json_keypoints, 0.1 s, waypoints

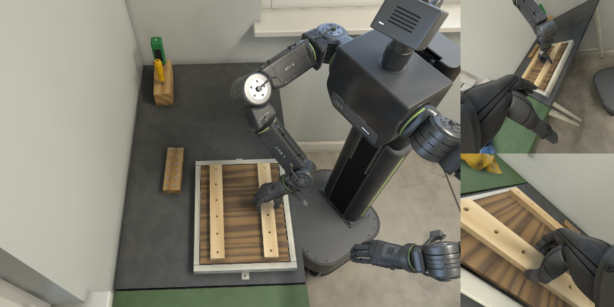R 424 17 839, 4 7 -100, 87 -50 0, 39, tips 13 14 105, 18 65 106, 4 65 105, -11 65 102, -23 61 92. L 332 342 1017, 0 0 -100, -50 87 0, 81, tips 13 10 103, 18 -89 104, 3 -90 105, -11 -90 102, -24 -88 86. Base. Camera 808 406 1993, -28 -46 -84, -85 53 0
{"right": {"points": [419.2, 8.5, 958.6, 399.1, 31.5, 838.9, 449.7, 2.1, 839.1], "thumb": [12.7, 13.7, 104.6], "index": [18.2, 64.7, 105.5], "middle": [3.8, 65.0, 104.9], "ring": [-10.7, 65.4, 102.5], "little": [-23.4, 60.8, 92.1]}, "left": {"points": [331.5, 343.0, 1137.3, 306.5, 386.0, 1017.1, 356.7, 298.8, 1017.6], "thumb": [12.7, 10.4, 103.3], "index": [17.7, -89.1, 104.2], "middle": [3.3, -89.5, 105.2], "ring": [-10.5, -90.1, 102.1], "little": [-23.7, -87.9, 85.7]}, "base": [0.0, 0.0, 0.000]}

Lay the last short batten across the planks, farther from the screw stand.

{"right": {"points": [418.7, 8.0, 960.9, 405.2, 28.5, 841.3, 443.6, 5.8, 841.4], "thumb": [14.2, 37.7, 98.5], "index": [17.4, 50.7, 102.3], "middle": [3.9, 56.1, 102.4], "ring": [-10.3, 62.1, 102.0], "little": [-23.5, 60.7, 92.1]}, "left": {"points": [332.0, 341.9, 1137.5, 306.5, 385.3, 1017.6, 357.1, 298.4, 1017.5]}, "base": [0.1, 0.7, 0.000]}
